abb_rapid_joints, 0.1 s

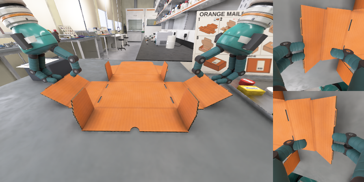R joints 79 74 -73 105 -80 66 -45, 460 -228 56, 2 28 -96, -1 -96 -28, 48, tips 0 -31 129, 12 33 130, -12 33 130. L joints 68 70 -57 102 -85 76 -45, 467 230 56, 1 -27 -96, -1 -96 27, 49, tips 0 32 130, 12 -34 130, -12 -35 130. Torso joints 473. Base. Head 0 34. Camera 195 0 193, 83 0 -56, 0 -100 0
T_ROB_R: MoveAbsJ [78.7,74.1,-73.0,104.7,-79.6,66.4,-44.6], vmax, fine, tool0;
T_ROB_R: g_MoveTo 47.5;
T_ROB_R: Set_thumb [0.0,-31.4,129.3];
T_ROB_R: Set_index [11.5,33.1,130.4];
T_ROB_R: Set_middle [-11.5,33.3,130.4];
T_ROB_L: MoveAbsJ [68.4,69.7,-57.4,102.2,-85.2,75.8,-45.1], vmax, fine, tool0;
T_ROB_L: g_MoveTo 48.8;
T_ROB_L: Set_thumb [0.0,31.8,129.8];
T_ROB_L: Set_index [11.5,-33.7,130.3];
T_ROB_L: Set_middle [-11.5,-34.5,130.5];
Set_torso [473.0];
Set_base [0.0,0.0,0.0];
Set_head [-0.1,34.4];

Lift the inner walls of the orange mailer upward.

T_ROB_R: MoveAbsJ [73.5,76.5,-68.0,103.4,-69.0,60.8,-54.0], vmax, fine, tool0;
T_ROB_R: g_MoveTo 39.9;
T_ROB_R: Set_thumb [0.0,-32.3,129.7];
T_ROB_R: Set_index [11.5,25.8,129.0];
T_ROB_R: Set_middle [-11.5,24.3,128.4];
T_ROB_L: MoveAbsJ [63.3,71.2,-52.1,100.4,-75.1,70.2,-53.0], vmax, fine, tool0;
T_ROB_L: g_MoveTo 39.3;
T_ROB_L: Set_thumb [0.0,32.2,129.7];
T_ROB_L: Set_index [11.5,-24.9,128.1];
T_ROB_L: Set_middle [-11.5,-23.5,128.5];
Set_head [0.0,34.3];
